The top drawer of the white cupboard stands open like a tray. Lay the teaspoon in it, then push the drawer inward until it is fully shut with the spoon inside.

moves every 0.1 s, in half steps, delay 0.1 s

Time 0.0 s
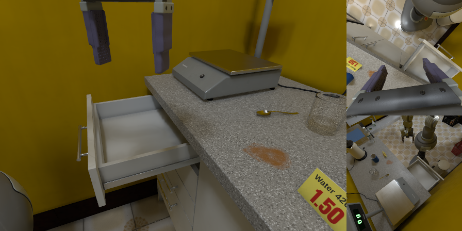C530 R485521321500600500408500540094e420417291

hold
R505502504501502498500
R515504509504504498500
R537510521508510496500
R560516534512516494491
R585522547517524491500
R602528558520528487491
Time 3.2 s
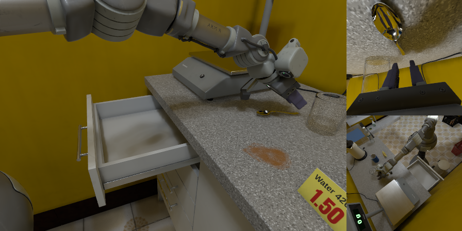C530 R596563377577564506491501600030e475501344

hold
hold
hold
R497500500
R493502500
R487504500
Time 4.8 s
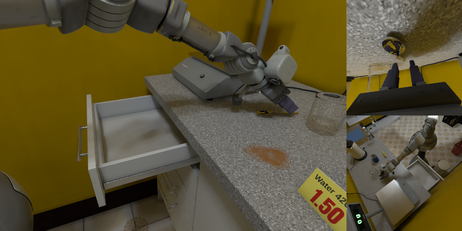C530 R590567377578563507491500600030e471497348

R484504501
R486506499
R490508500
R494510501
R498512499
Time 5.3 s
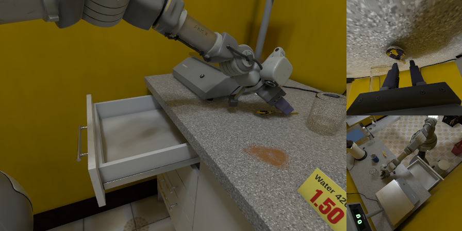C530 R588568377577563508490500599030e469494349

R500510500
R500510500
R500508500
R498510499
R500500500
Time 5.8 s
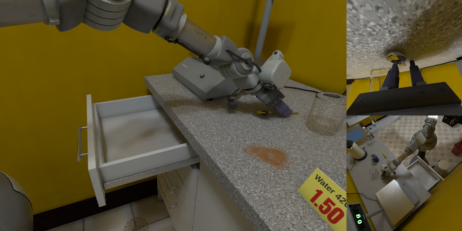C530 R588570377577563508490500599030e469496349

hold
hold
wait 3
R500498497
R500498497500500500470
hold
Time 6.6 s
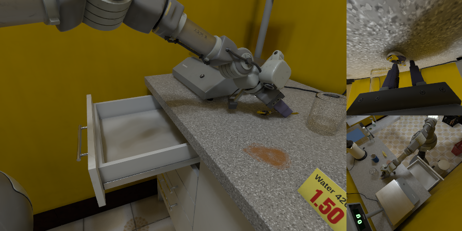C530 R588570377577563508490500599030e469496349

R500498500
hold
hold
hold
R500496500
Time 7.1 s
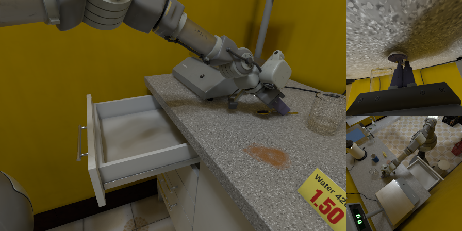C530 R588570377577563508490500599006e469496349

R500488500
R498474499
R497454500
R496436499
R493434500
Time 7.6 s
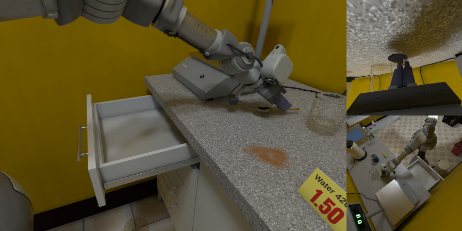C530 R588565377577563508490500599006e469493349

R491442498
R493464500
hold
hold
hold
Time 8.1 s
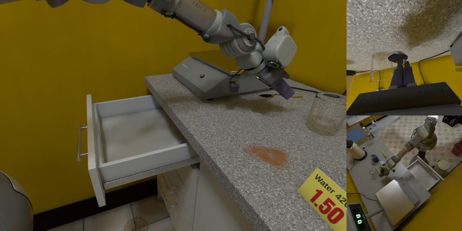C530 R586556376577563508490500599006e467485349

R487500500500498500500
R473500502500494500500
R442500506500490500500
R415498508499484502500
R386500513499480502500
